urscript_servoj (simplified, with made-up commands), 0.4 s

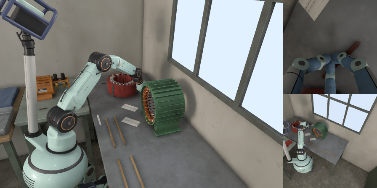R joints 3 33 81 -9 27 -153, 674 -53 24, 47 -10 -88, -81 35 -47, 0, tips 0 -7 146, 7 5 146, -7 5 147. Torso joints 143. Base. Camera -467 -828 810, 70 51 -50, 60 -80 2
servoj([0.0480, 0.5703, 1.4055, -0.1585, 0.4777, -2.6765])
rq_move(255)
set_thumb([0.000, -0.007, 0.146])
set_index([0.007, 0.005, 0.146])
set_middle([-0.007, 0.005, 0.147])
set_torso([0.143])
set_base([0.000, 0.000, 0.0000])

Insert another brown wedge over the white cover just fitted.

servoj([0.0660, 0.5789, 1.3066, -0.0709, 0.6591, -2.7482])
rq_move(211)
set_thumb([0.000, -0.023, 0.146])
set_index([0.019, 0.013, 0.146])
set_middle([-0.019, 0.012, 0.147])
